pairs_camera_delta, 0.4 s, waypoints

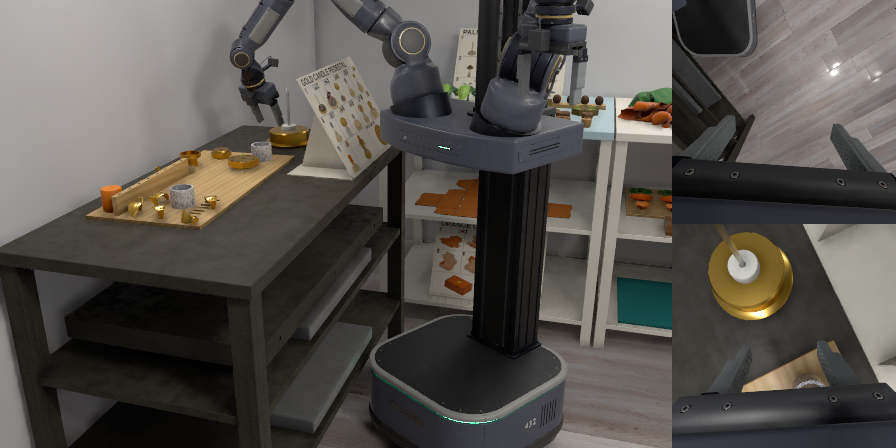R -196 -310 2163, 28 74 61, 77 21 -61, 74. L 382 -236 1310, 3 93 36, 54 29 -79, 110. Base. Camera 581, -3 -93 -35

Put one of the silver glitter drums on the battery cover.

R: position x=-26 y=+42 z=-69 rotation rx=+0.0 ry=+2.2 rz=+0.8 grip=-1 | L: position x=+0 y=+0 z=+0 rotation rx=+0.1 ry=+0.0 rz=+0.1 | base forward=+0 left=+0 turn_left=+0.0
